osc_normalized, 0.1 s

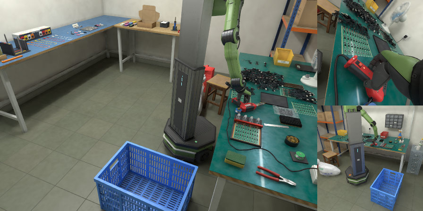R 34 -459 787, 1 -13 -99, 100 2 0, 41, tips 16 21 124, 22 78 125, 6 76 124, -10 40 61. Base. Camera -1167 -1278 1594, 44 72 -54, 86 -50 4

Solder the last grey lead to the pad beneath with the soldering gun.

[0.002, 0.000, 0.009, 0.004, 0.002, -0.001, 0.45, -0.006, -0.017, 0.018, 0.003, 0.013, 0.009, 0.000, 0.012, 0.009, 0.000, 0.003, -0.006, 0.000, 0.000, 0.000]
